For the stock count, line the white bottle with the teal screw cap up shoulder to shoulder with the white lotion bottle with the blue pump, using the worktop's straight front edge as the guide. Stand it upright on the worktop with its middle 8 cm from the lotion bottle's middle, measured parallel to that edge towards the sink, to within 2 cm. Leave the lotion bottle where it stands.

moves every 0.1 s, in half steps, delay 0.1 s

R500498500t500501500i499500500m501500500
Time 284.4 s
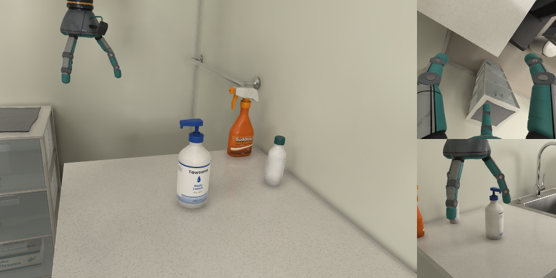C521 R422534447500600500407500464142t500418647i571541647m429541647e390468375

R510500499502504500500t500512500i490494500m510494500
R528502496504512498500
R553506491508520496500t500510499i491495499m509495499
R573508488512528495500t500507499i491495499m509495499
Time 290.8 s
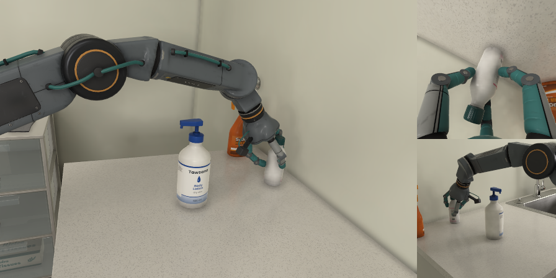C521 R550579435552583520464500593046t500470646i527515646m473516646e450518382

R498494500m526485486
R498486500i475486487m525485487
R496474498
R494460496i476487488m523485488
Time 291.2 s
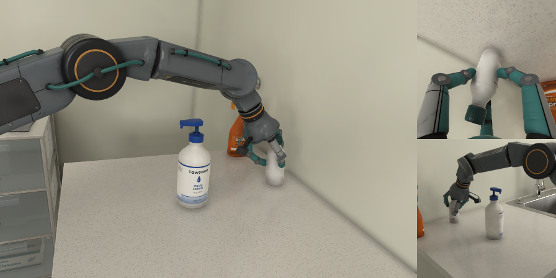C521 R550578435552583520464500593043t500470646i525514646m475515645e450518382

R490452493
R489452489
R487462487
R489474489
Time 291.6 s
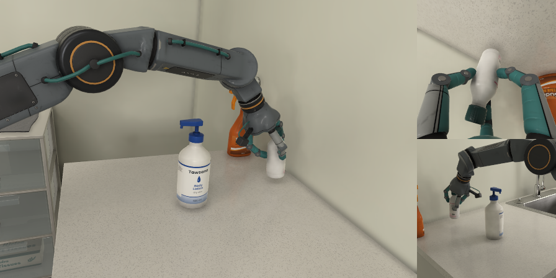C521 R549571434552583520464500593043t500470646i525514646m475515645e448513381

hold
hold
hold
R493496482500500502500
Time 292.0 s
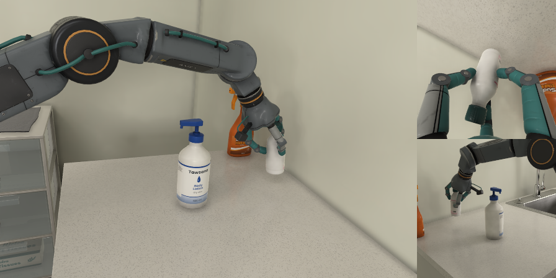C521 R548569433552583520464500593043t500470646i525514646m475515645e447511380

R490494461500502504500
R484494433498504506500i477486488m523484488
R479494413498506506500
R472496392496508508500
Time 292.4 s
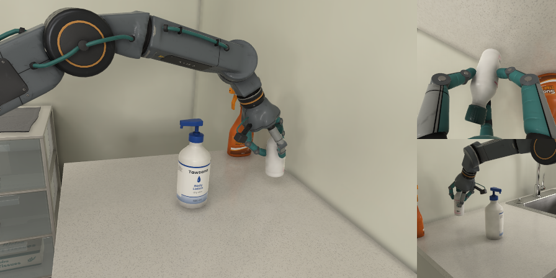C521 R547569425551584519465500594043t500470646i525514646m474515645e446504375

R465496380496508508500
R455498373495510510500
R447498375495510510500
R437498380495510510500
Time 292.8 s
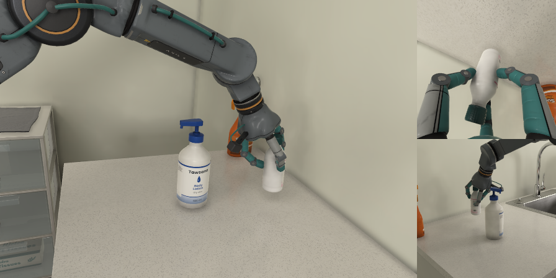C521 R541569404548587515470500595043t500470646i525514645m474515645e440491364

R426498388493510510500
R409496403493510510500
R396496422493508512500
R388498453495508510500
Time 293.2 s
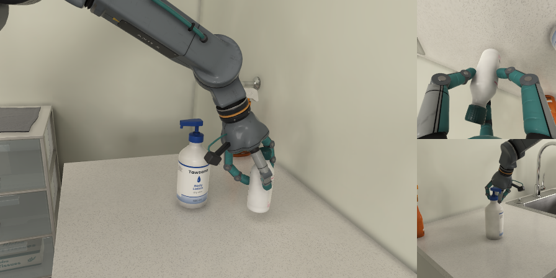C521 R528569385544589510476501597042t500470646i525514645m474515645e430479355

R391502482495508510500
R405514507496506508500
R425526520
R451538521498502504500t500521491i478486489m522484489
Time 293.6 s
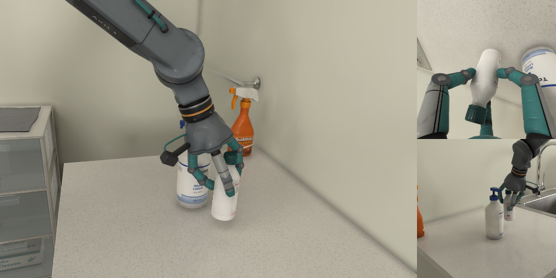C521 R510570382540592506479503598042t500470646i525514645m474515645e421473355

R471540516
R485536509
R494526504
R496514502
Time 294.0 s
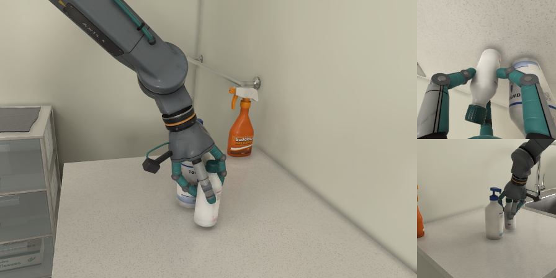C521 R505577384539592505480503598042t500470646i524514645m474515646e421474357

hold
hold
hold
R500504502t500516493i484489492m517487492
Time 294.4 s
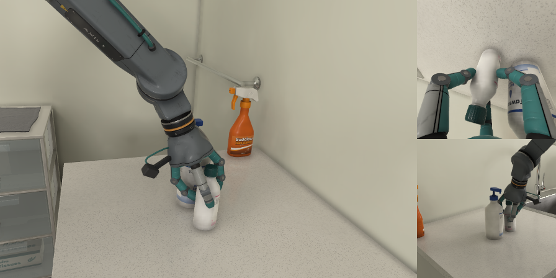C521 R505578384539592505480503598042t500470646i524514645m474514646e422474357

R500502502500502498500t500506498i494496498m506496498
R500490502t500499500i501501500m499501500
R500474502t500497500i503502500m498502500
R500450502t500496500i504502500m496502500
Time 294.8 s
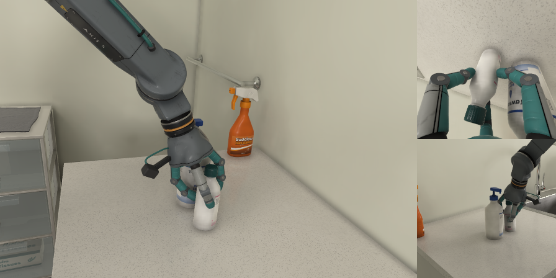C521 R505578384539592505481503598046t500468646i526515646m473515646e421474357

R498428500t500485500i515508500m487508500
R494410498i513507501m488507501
R492398496t500491501m492505501
R489396489t500498500
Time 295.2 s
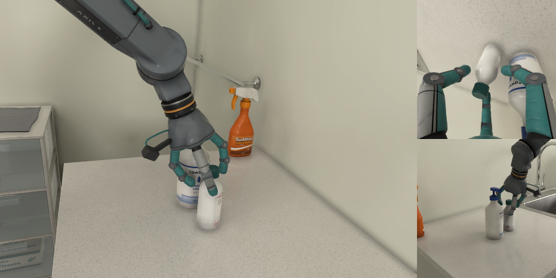C521 R505566384540592505481503598073t500455646i538521646m462522646e415470354

R483402485i501501500
R477416477
R472430472
R472446468
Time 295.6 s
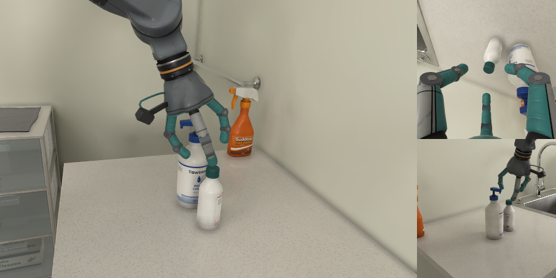C521 R502549381540592505481503598075t500454646i540523647m461523647e407465350

R472462470
R479478481
R488490491
hold
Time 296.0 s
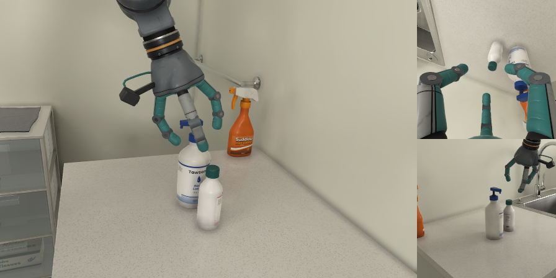C521 R497543377540592505481503598075t500454646i540523647m461523647e402463347

hold
hold
hold
R500500500
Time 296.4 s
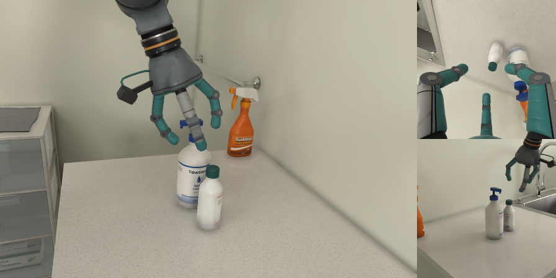C521 R497543376539592505481503598075t500454646i540523647m461523647e402463347

hold
hold
R500500502
hold
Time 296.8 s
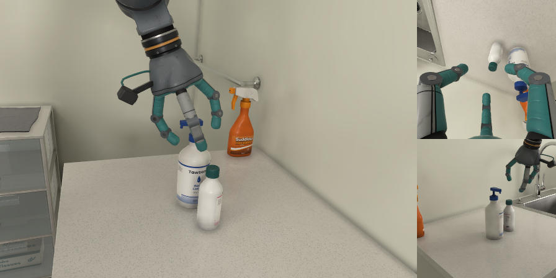C521 R498543376539592505481503598075t500454646i540523647m461523647e402463347

hold
hold
hold
hold
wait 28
done
